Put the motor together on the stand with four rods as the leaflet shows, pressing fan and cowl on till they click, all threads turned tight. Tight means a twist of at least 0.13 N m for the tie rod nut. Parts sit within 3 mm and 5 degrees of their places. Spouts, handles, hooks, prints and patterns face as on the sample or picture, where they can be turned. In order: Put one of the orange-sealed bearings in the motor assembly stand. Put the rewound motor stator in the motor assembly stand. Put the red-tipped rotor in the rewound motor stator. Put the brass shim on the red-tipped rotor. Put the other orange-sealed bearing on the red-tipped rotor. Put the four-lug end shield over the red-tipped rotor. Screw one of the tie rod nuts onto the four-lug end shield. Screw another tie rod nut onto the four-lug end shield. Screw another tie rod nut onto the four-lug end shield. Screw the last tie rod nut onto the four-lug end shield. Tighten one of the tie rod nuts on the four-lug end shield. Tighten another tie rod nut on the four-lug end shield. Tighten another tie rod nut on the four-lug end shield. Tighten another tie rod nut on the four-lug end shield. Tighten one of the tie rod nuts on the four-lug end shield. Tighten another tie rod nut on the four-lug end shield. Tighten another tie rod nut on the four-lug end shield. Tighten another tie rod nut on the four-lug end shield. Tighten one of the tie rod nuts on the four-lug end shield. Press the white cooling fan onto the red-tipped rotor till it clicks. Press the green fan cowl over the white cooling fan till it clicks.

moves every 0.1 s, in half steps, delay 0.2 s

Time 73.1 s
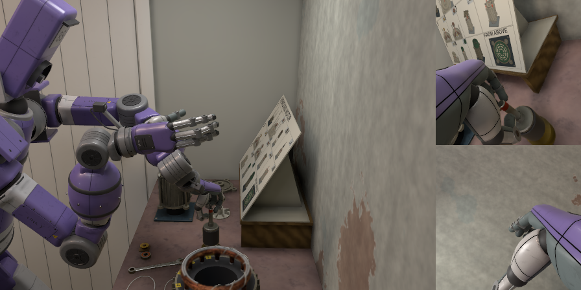C522 R485572464579482559559490420096t515488623i521606624m504606625r487607622e414655472 L492661515504600505435506425013t517473606i518434608m506456574r490459566e434596555

hold
Li500505500
Li500505500
Lt500503500i500505500
Li500505500
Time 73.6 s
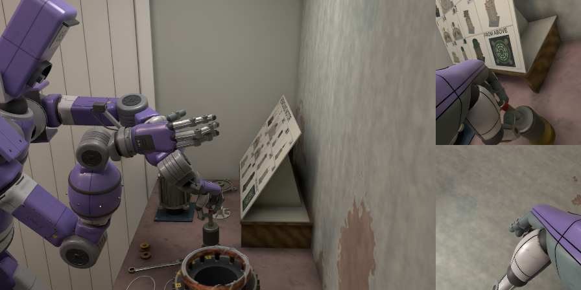C522 R485572464579482559559490420096t515488623i521606624m504606625r487607622e414655472 L492661515504600505435506425006t517469606i518438608m506456574r490459566e434596556

Li501505500
Li501505500
Li501505499
Lt501495498i501504497m500500499r500500499
